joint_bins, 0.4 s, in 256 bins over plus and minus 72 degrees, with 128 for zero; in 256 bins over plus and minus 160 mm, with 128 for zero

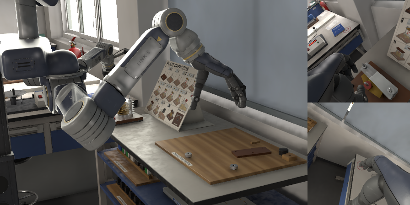R joints 90 91 -48 93 82 -97 14, 401 -490 360, 0 0 -100, 97 -26 0, 96, tips 15 -12 123, 21 106 124, 4 106 125, -13 107 122, -28 104 102. L joints 55 77 -28 30 18 -69 36, 542 720 170, 17 -9 -98, -29 -96 4, 19, tips 17 -23 107, 17 -70 107, 6 -43 74, -10 -40 66, -22 -39 59. Torso joints 616. Base. Camera -179 -1480 651, 37 90 -24, 92 -39 -5

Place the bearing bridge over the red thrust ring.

128 128 128 128 128 128 128 255 128 128 128 128 128 128 128 128 128 128 128 128 128 128 128 128 130 129 127 128 127 128 50 128 128 128 128 128 128 128 128 128 128 128 128 128 128 128 128 128 128 128
